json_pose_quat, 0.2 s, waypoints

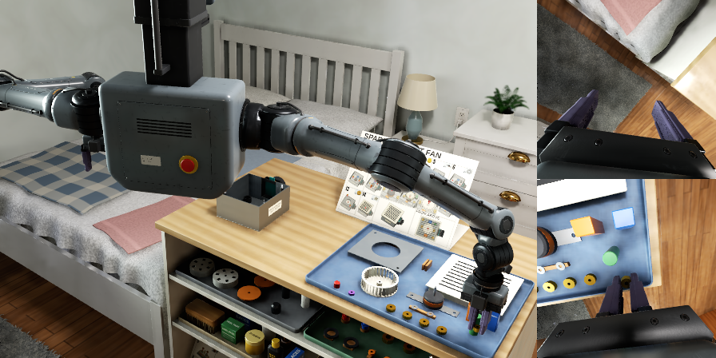R -70 -779 68, -1 -1 -100, -43 -90 1, 17. L 331 400 181, 1 0 -100, 0 -100 0, 94. Base. Camera -1273 -488 1004, 88 18 -44, 20 -98 2
{"right": {"position": [-0.070, -0.779, 0.068], "rotation": [0.005, 0.975, -0.221, -0.002], "gripper": 0.017}, "left": {"position": [0.331, 0.400, 0.181], "rotation": [0.000, 1.000, -0.002, 0.003], "gripper": 0.094}, "base": [0.000, 0.000, 0.000]}

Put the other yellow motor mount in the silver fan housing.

{"right": {"position": [-0.045, -0.750, 0.092], "rotation": [0.001, 0.976, -0.219, -0.001], "gripper": 0.000}, "left": {"position": [0.331, 0.401, 0.181]}}
